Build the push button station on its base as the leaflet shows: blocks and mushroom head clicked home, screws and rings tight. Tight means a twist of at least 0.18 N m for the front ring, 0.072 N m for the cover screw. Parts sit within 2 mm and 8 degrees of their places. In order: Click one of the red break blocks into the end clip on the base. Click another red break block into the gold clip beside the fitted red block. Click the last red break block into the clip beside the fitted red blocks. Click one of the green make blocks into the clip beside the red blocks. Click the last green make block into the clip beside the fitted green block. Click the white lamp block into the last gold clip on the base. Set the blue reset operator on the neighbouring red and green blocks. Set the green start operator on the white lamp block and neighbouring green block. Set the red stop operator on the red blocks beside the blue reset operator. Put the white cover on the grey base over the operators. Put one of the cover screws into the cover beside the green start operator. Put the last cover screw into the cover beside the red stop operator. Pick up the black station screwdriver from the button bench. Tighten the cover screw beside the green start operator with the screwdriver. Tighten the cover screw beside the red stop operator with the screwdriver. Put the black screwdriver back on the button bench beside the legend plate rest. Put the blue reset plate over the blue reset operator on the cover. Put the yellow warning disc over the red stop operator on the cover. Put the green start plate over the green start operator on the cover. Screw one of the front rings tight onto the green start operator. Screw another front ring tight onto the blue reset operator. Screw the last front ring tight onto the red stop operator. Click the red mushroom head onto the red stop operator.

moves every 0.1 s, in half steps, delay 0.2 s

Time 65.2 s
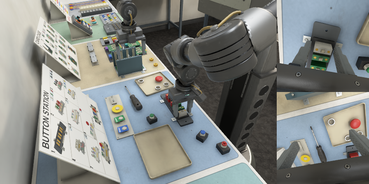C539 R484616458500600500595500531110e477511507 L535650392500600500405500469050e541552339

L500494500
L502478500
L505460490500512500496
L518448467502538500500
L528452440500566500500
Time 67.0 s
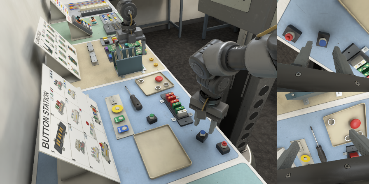C539 R484616458500600500595500531110e477510507 L549641364500600501429500570046e564541313

L502544502498498500500
L500550500
L500546500
L502538500
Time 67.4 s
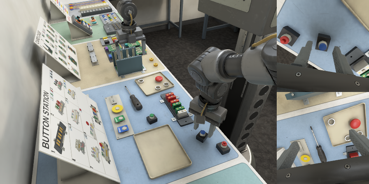C539 R484616458500600500595500531110e477510507 L549648364500600500428500570046e564545314

L502520500
L500508500
hold
L500500500500500500475
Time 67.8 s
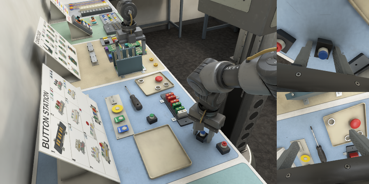C539 R484616458500600500595500531110e477510507 L549654364500600500428500569046e564551315

hold
hold
hold
hold
hold
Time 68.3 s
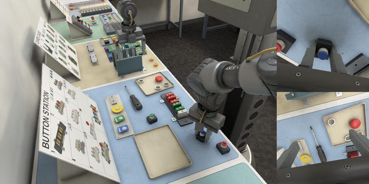C539 R484616458500600500595500531110e477510507 L549655364500600500428500569030e564551315

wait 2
L500482502
L498464506500496500500e488470501
L488442529500478500500e467458514
L476432556502460498500e444456538
L464442585500440498500e422468561
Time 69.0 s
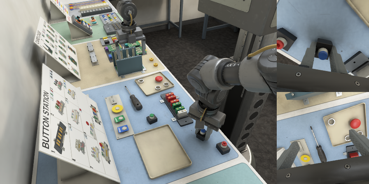C539 R484616458500600500595500531110e477511507 L549651364500600500427500569029e563549315

L457464603500426498500e412484586
L453484611500418500500
L451496612500418500500
L457504605500422500500
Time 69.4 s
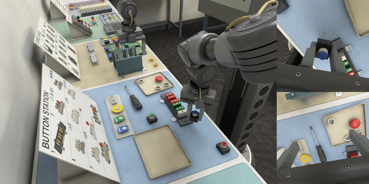C539 R484615458500600500595500531110e477510507 L542640379500600500407500536029e549542326

L462508591500432500500
L472512566500450500500
L481514543502468502500
L491510519502484502500
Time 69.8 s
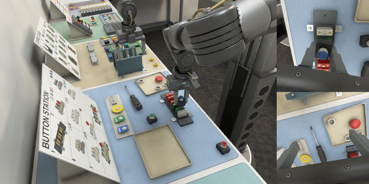C539 R484616458500600500595500531110e477510507 L533640400500600500401500484029e536546346

hold
L500500500500500500500
L502500500
hold
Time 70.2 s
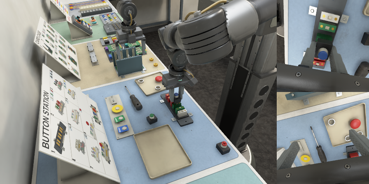C539 R484616458500600500595500531110e477510507 L530642406500600501405500469029e534549351

L500502500
L500504500
L500510500
L500516500
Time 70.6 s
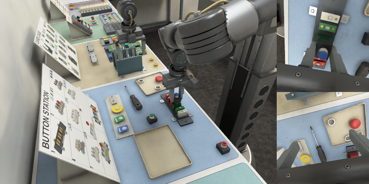C539 R484616458500600500595500531110e477510507 L530643406500600500405500469029e534549351

L500516500
hold
hold
L502502500500500500517
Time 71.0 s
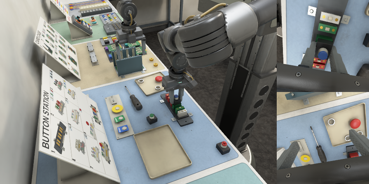C539 R484616458500600500595500531110e477510507 L530645406500600500405500469029e534551351

hold
hold
hold
L500496500
